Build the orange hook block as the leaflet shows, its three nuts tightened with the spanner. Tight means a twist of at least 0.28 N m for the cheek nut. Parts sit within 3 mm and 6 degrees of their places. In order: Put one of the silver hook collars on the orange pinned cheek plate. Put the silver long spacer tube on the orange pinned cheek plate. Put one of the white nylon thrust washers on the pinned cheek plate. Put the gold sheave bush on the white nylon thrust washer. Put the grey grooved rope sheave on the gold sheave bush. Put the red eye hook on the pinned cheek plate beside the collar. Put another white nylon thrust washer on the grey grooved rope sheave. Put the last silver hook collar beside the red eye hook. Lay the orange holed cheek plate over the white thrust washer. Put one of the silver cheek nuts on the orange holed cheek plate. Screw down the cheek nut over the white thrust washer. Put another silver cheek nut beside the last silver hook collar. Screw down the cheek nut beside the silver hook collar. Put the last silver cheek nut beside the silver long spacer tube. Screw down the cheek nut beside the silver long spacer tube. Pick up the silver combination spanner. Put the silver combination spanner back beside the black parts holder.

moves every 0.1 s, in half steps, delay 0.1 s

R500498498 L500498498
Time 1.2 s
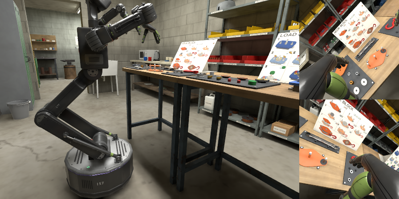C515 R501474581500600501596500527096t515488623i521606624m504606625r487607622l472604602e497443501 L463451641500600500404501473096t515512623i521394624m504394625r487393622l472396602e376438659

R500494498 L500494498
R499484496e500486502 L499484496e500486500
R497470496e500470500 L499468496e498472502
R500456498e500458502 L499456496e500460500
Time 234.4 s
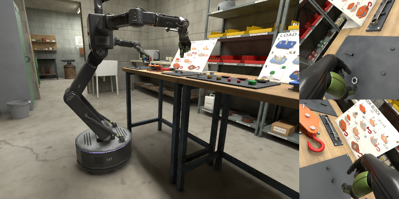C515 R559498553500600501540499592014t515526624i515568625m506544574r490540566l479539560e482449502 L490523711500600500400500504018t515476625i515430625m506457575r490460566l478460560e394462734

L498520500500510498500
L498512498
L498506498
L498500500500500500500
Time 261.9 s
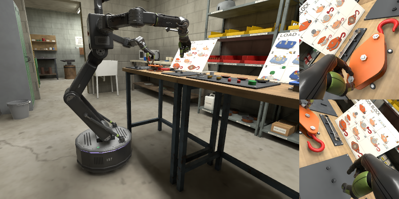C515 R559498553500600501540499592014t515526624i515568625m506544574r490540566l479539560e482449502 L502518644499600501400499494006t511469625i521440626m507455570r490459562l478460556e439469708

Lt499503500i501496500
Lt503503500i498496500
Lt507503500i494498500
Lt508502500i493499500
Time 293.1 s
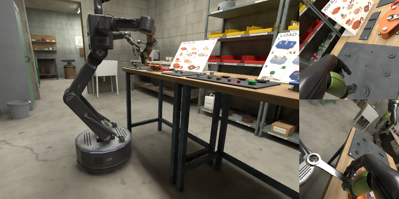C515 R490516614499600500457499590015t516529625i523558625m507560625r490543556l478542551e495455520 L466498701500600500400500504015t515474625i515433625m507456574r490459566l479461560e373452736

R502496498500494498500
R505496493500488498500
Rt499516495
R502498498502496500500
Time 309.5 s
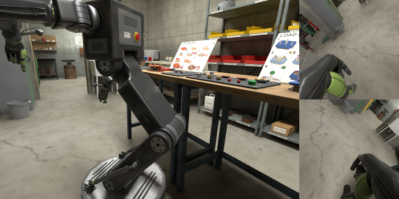C515 R407594565500600500437500578026t516519606i516575608m506544574r490540566l479539560e478509586 L342518456500600500562500422015t515474625i515433625m507456574r490459566l479461560e377468364

R502538500e500540500 L502538500e500542500
R502536500e500540502 L502538500e500540500
R500542500e500542500 L502540500e500542500
R500540502e500542500 L502540500e500542500
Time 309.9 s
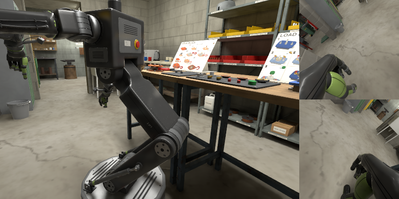C515 R407602565500600500437500578026t516519606i516575608m506544574r490540566l479539560e478518586 L342527456500600500562500422015t515474625i515433625m507456574r490459566l479461560e377477364

R500540500e500542500 L502540500e500542500
R502538500e500542500 L500538502e500542500
R502542500e500542500 L500540500e500542500
R500540500e500542500 L502540500e500542500
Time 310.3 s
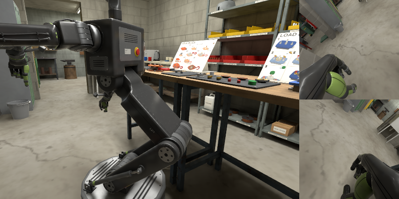C515 R407611565500600500437500578026t516519606i516575608m506544574r490540566l479539560e478527586 L342536456500600500562500422015t515474625i515433625m507456574r490459566l479461560e377487364

R500538500e500542500 L502540500e500542500
R500540500e500542500 L500542500e500542500
R502542502e500542500 L500540500e500542500
R500540500e500542500 L502538500e500542500
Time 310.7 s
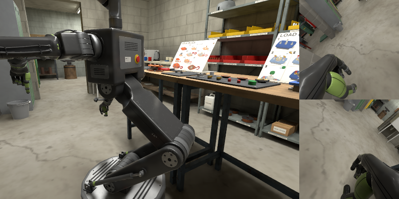C515 R407621565500600500437500578026t516519606i516575608m506544574r490540566l479539560e478536586 L342545456500600500562500422015t515474625i515433625m507456574r490459566l479461560e377496364

R500542500e500542500 L502542502e500542500
R500542500e500542500 L500542500e500542500
R500540500e500542500 L500540500e500542500
R500538500e500540500 L500538500e500542500
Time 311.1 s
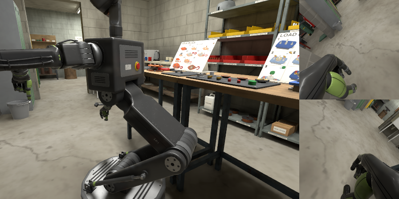C515 R407630565500600500437500578026t516519606i516575608m506544574r490540566l479539560e478545586 L342554456500600500562500422015t515474625i515433625m507456574r490459566l479461560e377505364

R502538500e500538500 L500536502e500540500
R502538500e500538500 L500536500e500538500
R500538500e500540500 L500536500e500538500
R500540500e500542500 L502540500e500540500
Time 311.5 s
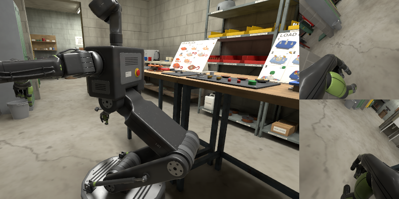C515 R407638565500600500437500578026t516519606i516575608m506544574r490540566l479539560e478554586 L342563456500600500562500422015t515474625i515433625m507456574r490459566l479461560e377513364

R500542500e500542500 L502542502e500542500
R500540500e500540500 L500540500e500542500
R500540500e500540500 L500540500e500540500
R500540500e500540500 L500540500e500540500
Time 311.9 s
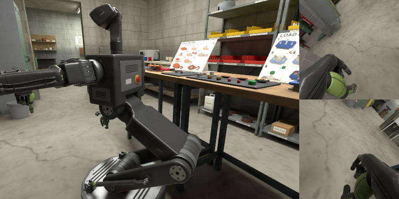C515 R407647565500600500437500578026t516519606i516575608m506544574r490540566l479539560e478563586 L343572456500600500562500422015t515474625i515433625m507456574r490459566l479461560e377522364

R500536502e500540502 L500536500e500540500
R500540502e502542500 L500540500e500542500
R500540500e500542500 L500540500e500542500
R500540498e500542500 L500540502e500542500
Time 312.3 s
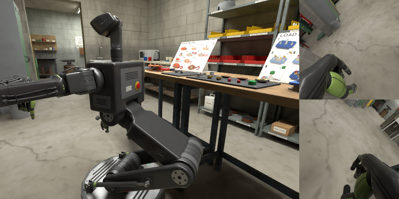C515 R407656565500600500437500578026t516519606i516575608m506544574r490540566l479539560e478571586 L343580456500600500562500422015t515474625i515433625m507456574r490459566l479461560e377531364

R500540500e500542500 L500540502e500542500
R500540502e500540500 L500540500e500542500
R500540500e500540500 L500540500e500540500
R500538500e500540500 L500538500e500538500
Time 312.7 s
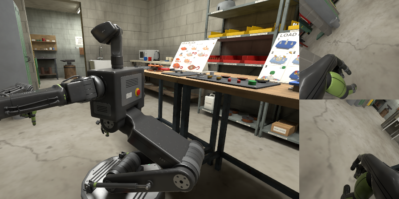C515 R407665565500600500437500578026t516519606i516575608m506544574r490540566l479539560e478580586 L343589456500600500562500422015t515474625i515433625m507456574r490459566l479461560e377540364

R500536500e500540502 L500536500e500540500
R500530500e503538504 L500530500e500540500
R500524500e501530504 L500522500e500532500
R500516500e500518502 L500516502e500520500
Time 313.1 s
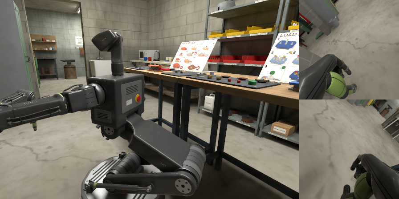C515 R407672565500600500437500578026t516519606i516575608m506544574r490540566l479539560e478589586 L342597456500600501562500422015t515474625i515433625m507456574r490459566l479461560e377549364

R500510502e500510500 L500510500e500510500
hold
hold
R500500500
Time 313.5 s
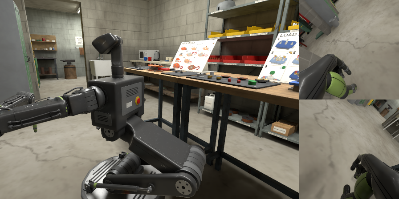C515 R407674565500600500437500578026t516519606i516575608m506544574r490540566l479539560e478592587 L343598456500600501562500422015t515474625i515433625m507456574r490459566l479461560e377551364

R500506500 L500506502
R500520500e500520498 L500520502e500520500
R500534500e500536500 L500534500e500536500
R500540498e500544502 L500540500e500544500
R500532500e500536502 L500532500e500536500
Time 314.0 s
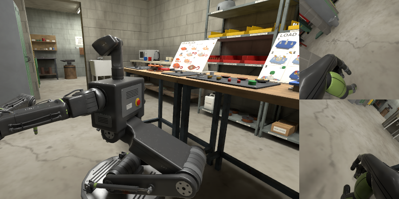C515 R407678565500600500437500578026t516519606i516575608m506544574r490540566l479539560e478596586 L343603456500600500562500422015t515474625i515433625m507456574r490459566l479461560e377555364

R500518500 L500518500e500520500
L500506500e502506498
hold
R500502500
